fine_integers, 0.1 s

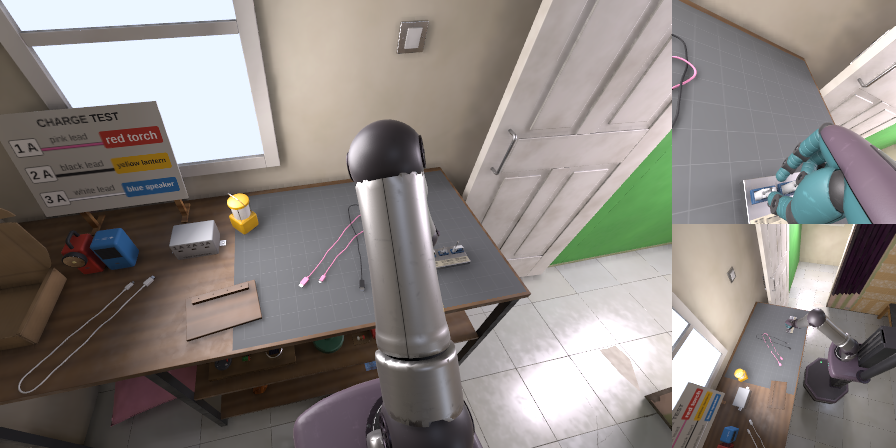R 510 -248 72, 3 -5 -100, 76 -65 6, 4, tips 15 33 124, 16 61 126, 7 44 74, -10 40 66, -22 40 59. Base. Camera 19 132 809, 65 -18 -74, -26 -97 0
51049,-24792,7223,27986,12875,127,416,1485,3309,12412,1573,6072,12560,656,4379,7369,-985,4043,6560,-2166,3957,5924,0,0,0

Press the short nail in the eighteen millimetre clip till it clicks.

50832,-24723,9292,26909,12357,1011,418,1530,3263,12446,1571,6062,12560,656,4379,7469,-988,4047,6498,-2116,3963,5862,-5,-3,0
